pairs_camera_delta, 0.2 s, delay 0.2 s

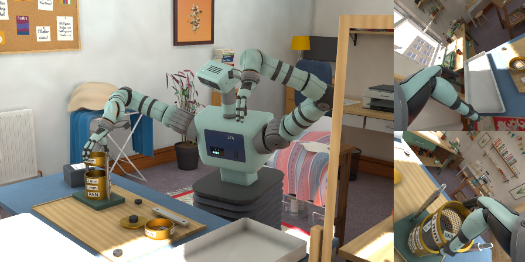R -394 101 1868, -6 98 17, -61 10 -79, 81, tips 12 -14 101, 18 95 102, 3 93 105. L 151 -50 1569, 0 97 24, 28 -23 93, 81, tips 13 10 103, 18 -89 104, 3 -90 105. Base. Camera 1557, 1 -97 -24

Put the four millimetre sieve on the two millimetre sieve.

R: position x=+0 y=+20 z=+5 rotation rx=-0.1 ry=+0.0 rz=-0.1 grip=-1 thumb thumb_x=-1 thumb_y=+11 thumb_z=+3 index index_x=-1 index_y=-13 index_z=+4 middle middle_x=+1 middle_y=-11 middle_z=+1 | L: position x=+0 y=+0 z=+0 | base forward=+0 left=+0 turn_left=+0.0
